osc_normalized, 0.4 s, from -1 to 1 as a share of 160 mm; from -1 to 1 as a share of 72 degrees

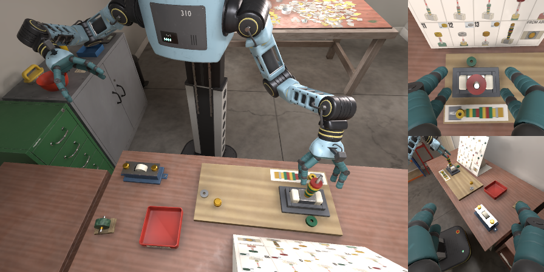R 388 -236 384, 24 80 -55, 92 -37 -12, 112, tips 19 -66 131, 19 66 131, -19 66 131, -19 -66 131. L 386 544 184, 50 10 -86, 20 -98 0, 83, tips 19 50 132, 19 -49 131, -19 -48 131, -19 47 131. Base. Camera 784 346 775, -59 -26 -76, -34 94 -6

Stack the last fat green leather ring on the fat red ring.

[0.006, 0.004, -0.001, 0.000, 0.000, 0.000, -1.00, 0.000, 0.000, 0.000, 0.000, 0.000, 0.000, 0.000, 0.000, 0.000, 0.000, 0.000, 0.000, 0.370, 0.131, -0.230, -0.028, 0.171, -0.074, -0.53, 0.000, 0.000, 0.000, 0.000, 0.000, 0.000, 0.000, 0.006, -0.001, 0.000, 0.000, 0.000, 0.000, 0.000, 0.000]
